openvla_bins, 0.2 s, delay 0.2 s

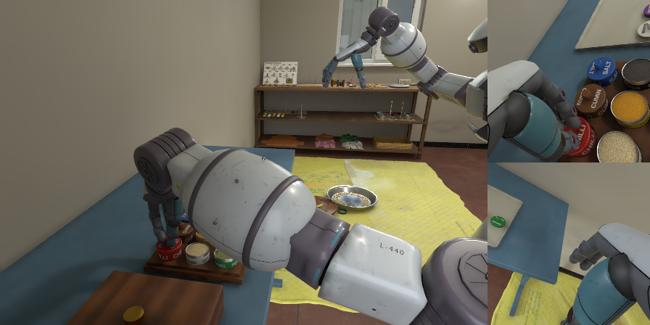R 399 -313 1240, 2 94 35, -91 -12 39, 119, tips 21 -14 152, 30 130 154, 6 130 155. L -166 164 696, 2 94 35, 55 28 -79, 4, tips 21 -47 153, 33 -70 154, 8 -72 154. Base. Camera 1265, -2 -94 -35

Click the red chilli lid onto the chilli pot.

128 128 128 128 128 128 255 128 128 128 128 128 128 128 128 128 128 128 128 128 128 128 0 128 128 128 128 128 128 128 128 128 128 128 128
